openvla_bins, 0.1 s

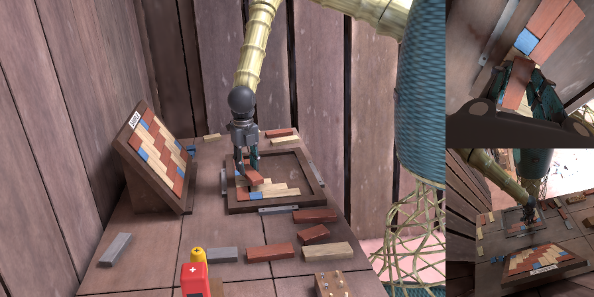R 82 59 1196, 10 91 41, 93 -23 28, 39. Base. Camera 642, -10 -90 -42

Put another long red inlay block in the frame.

140 121 141 130 140 134 67 128 128 128
